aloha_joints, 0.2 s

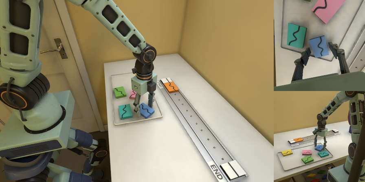R joints 16 24 22 120 -14 39 -106, 440 19 33, 0 0 -100, 85 53 0, 75. Torso joints 332. Base. Camera 324 -435 526, 14 76 -64, 98 -21 -4
[0.286, 0.414, 0.389, 2.088, -0.251, 0.686, -1.857, 0.54, 0.332, 0.000, 0.000, 0.000]

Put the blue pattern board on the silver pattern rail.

[0.285, 0.415, 0.389, 2.087, -0.251, 0.686, -1.856, 0.34, 0.332, 0.000, 0.000, 0.000]
